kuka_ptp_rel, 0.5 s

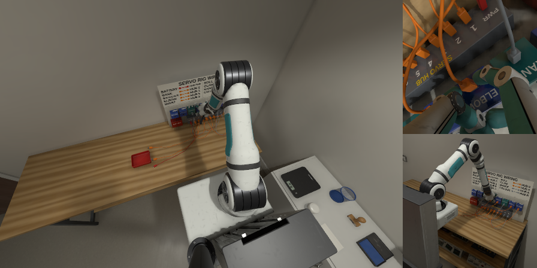R joints 12 47 105 -45 -17 36, 724 -82 165, 66 8 -75, 75 -2 66, 36, tips 0 28 100, 19 -6 147, 16 20 108, -15 19 106, -18 -6 146. Torso joints 875. Camera 11 163 950, 53 -19 -83, -33 -95 0

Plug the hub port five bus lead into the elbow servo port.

PTP_REL {A1 -1.70, A2 -1.14, A3 3.66, A4 19.77, A5 -0.02, A6 -19.16}
GRIP(35.8)
